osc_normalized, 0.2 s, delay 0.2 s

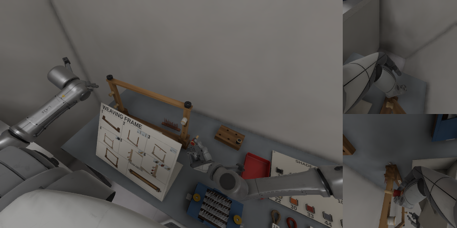R 483 111 149, 69 71 15, -17 35 -92, 7, tips 16 34 134, 17 66 135, 7 49 67, -11 47 60. L 496 698 233, 82 -4 -57, 37 -73 57, 18, tips 15 -27 134, 16 -75 135, 6 -46 79, -11 -44 71. Base. Head 27 48. Camera 124 39 736, 59 31 -74, 46 -89 0

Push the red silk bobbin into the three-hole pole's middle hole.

[0.017, 0.112, 0.025, -0.082, -0.083, 0.033, 1.00, 0.000, 0.000, 0.000, 0.000, 0.000, 0.000, 0.000, 0.000, 0.000, 0.000, 0.000, 0.000, 0.000, 0.000, 0.000, 0.000, 0.000, 0.000, 0.65, 0.000, 0.000, 0.000, 0.000, 0.000, 0.000, 0.000, 0.000, 0.000, 0.000, 0.000, 0.000, 0.000, 0.000, 0.000, 0.000, 0.000]
